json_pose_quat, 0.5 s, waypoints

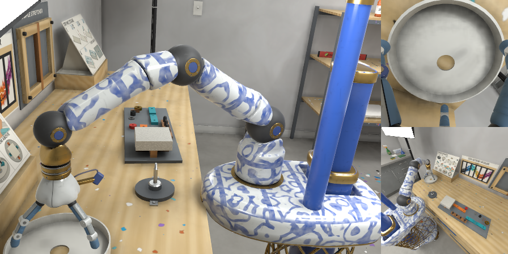R 571 288 915, -1 0 -100, 0 100 0, 142, tips 0 -96 138, 83 48 137, -83 48 137. Base. Camera 354 994 1475, -7 -92 -38, -100 5 8
{"arm": {"position": [0.571, 0.288, 0.915], "rotation": [0.007, 0.000, -1.000, 0.000], "gripper": 0.142, "thumb": [0.000, -0.096, 0.138], "index": [0.083, 0.048, 0.137], "middle": [-0.083, 0.048, 0.137]}, "base": [0.000, 0.000, 0.000]}

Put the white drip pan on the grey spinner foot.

{"arm": {"position": [0.575, 0.294, 0.904], "rotation": [0.002, 0.000, -1.000, -0.002], "index": [0.083, 0.048, 0.138], "middle": [-0.083, 0.048, 0.138]}}
